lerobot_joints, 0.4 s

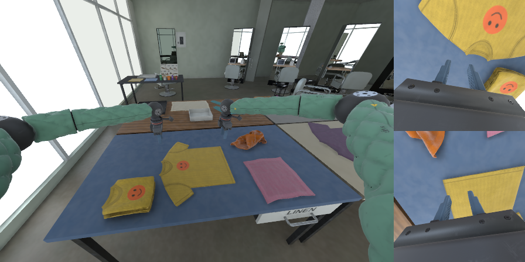R joints 99 45 -111 92 -84 75 -48, 855 -280 963, 0 0 -100, -100 -6 0, 40. L joints 91 35 -99 91 91 -81 -31, 854 139 964, -1 0 -100, -100 -6 1, 40. Torso joints 701. Base. Head -7 33. Camera 155 -12 1479, 83 -10 -55, -12 -99 0
{"right_j1.pos": 99.3, "right_j2.pos": 44.7, "right_j3.pos": -111.0, "right_j4.pos": 92.1, "right_j5.pos": -84.2, "right_j6.pos": 75.0, "right_j7.pos": -47.9, "right_grip.pos": 36, "left_j1.pos": 91.2, "left_j2.pos": 35.4, "left_j3.pos": -99.1, "left_j4.pos": 91.1, "left_j5.pos": 90.6, "left_j6.pos": -81.3, "left_j7.pos": -31.2, "left_grip.pos": 36, "t1.pos": 700.7, "forward.pos": 0.0, "left.pos": 0.0, "turn_left.pos": 0.0, "pan.pos": -7.0, "tilt.pos": 33.0}

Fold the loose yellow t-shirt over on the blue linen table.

{"right_j1.pos": 94.7, "right_j2.pos": 42.4, "right_j3.pos": -112.4, "right_j4.pos": 90.4, "right_j5.pos": -86.9, "right_j6.pos": 70.5, "right_j7.pos": -43.3, "right_grip.pos": 36, "left_j1.pos": 87.1, "left_j2.pos": 33.0, "left_j3.pos": -101.1, "left_j4.pos": 89.1, "left_j5.pos": 87.2, "left_j6.pos": -76.8, "left_j7.pos": -33.1, "left_grip.pos": 36, "t1.pos": 701.4, "forward.pos": 0.1, "left.pos": 0.0, "turn_left.pos": 0.0, "pan.pos": -7.0, "tilt.pos": 33.0}
